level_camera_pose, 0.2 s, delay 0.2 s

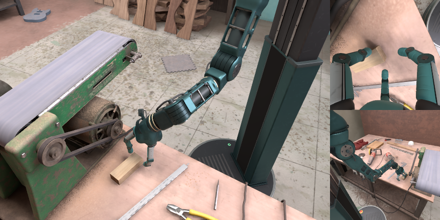R -82 745 584, -22 98 -2, 96 21 -18, 69, tips 0 -43 152, 37 21 152, -37 21 152. Camera 787, 0 67 74, 100 0 0
R480686396478598498596521482069t500500500i500500500m500500500

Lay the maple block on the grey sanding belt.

R474690394479598496596520482067t500501501i500500501m500500501
